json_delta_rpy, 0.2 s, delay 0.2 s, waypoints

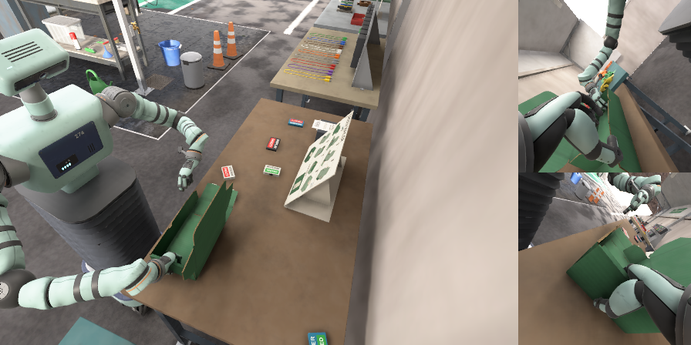R 535 -89 815, 8 4 -100, -12 99 3, 4, tips 13 32 103, 18 48 105, 3 50 102. L 399 167 893, 18 -36 -92, -25 88 -39, 25, tips 14 -13 90, 13 -65 91, 6 -37 63. Base. Camera 942 -302 1695, -31 62 -72, 88 48 4

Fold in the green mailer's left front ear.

{"right": {"position": {"x": 0.8, "y": -2.8, "z": -10.4}, "rotation": {"roll": -0.5, "pitch": -0.1, "yaw": 0.1}, "grip": 0.00, "thumb": {"thumb_x": 3.8, "thumb_y": 29.1, "thumb_z": -16.3}, "index": {"index_x": -1.8, "index_y": -20.5, "index_z": -10.6}, "middle": {"middle_x": 0.2, "middle_y": -3.1, "middle_z": -1.1}}, "left": {"position": {"x": -11.0, "y": 33.6, "z": -62.8}, "rotation": {"roll": 0.6, "pitch": 0.7, "yaw": 0.1}, "thumb": {"thumb_x": -0.3, "thumb_y": 0.0, "thumb_z": 1.0}, "index": {"index_x": -0.1, "index_y": -0.3, "index_z": 0.0}, "middle": {"middle_x": 0.0, "middle_y": -0.1, "middle_z": -0.4}}}
